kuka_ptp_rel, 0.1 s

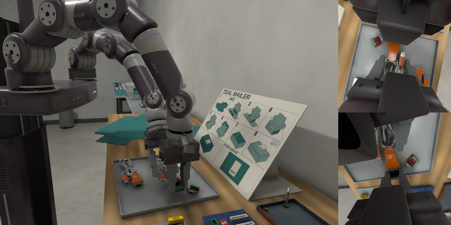R joints 18 55 19 75 -1 31 -126, 503 -333 48, 0 -1 -100, 94 33 0, 25. L joints -43 62 29 49 47 18 -70, 468 -264 48, 18 -48 -86, -94 -34 -1, 55. Torso joints 780. Base. Camera 464 -812 355, 2 97 -22, 100 -2 3

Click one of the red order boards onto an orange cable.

R: PTP_REL {A1 0.06, A2 0.04, A3 -0.03, A4 -0.07, A5 -0.01, A6 0.06, A7 -0.05}
R: GRIP(14.8)
L: GRIP(45.1)
